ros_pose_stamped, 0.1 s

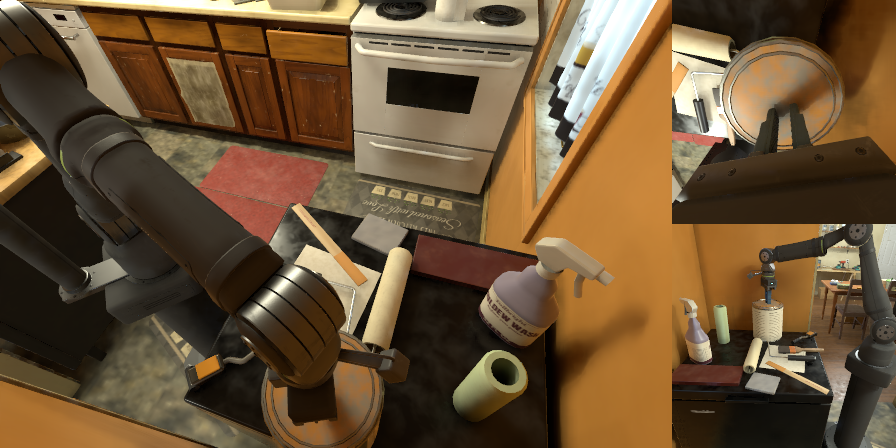R 260 -529 208, 0 0 -100, -34 -94 0, 18. Camera 257 -658 704, 23 58 -78, 89 -44 -7
pose: {position: {x: 0.2599, y: -0.5292, z: 0.2079}, orientation: {x: 0.985, y: -0.174, z: 0.000, w: 0.001}}
gripper: {position: 0.0180}

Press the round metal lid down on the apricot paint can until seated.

pose: {position: {x: 0.2612, y: -0.5287, z: 0.2169}, orientation: {x: 0.985, y: -0.174, z: 0.001, w: 0.001}}
gripper: {position: 0.0580}
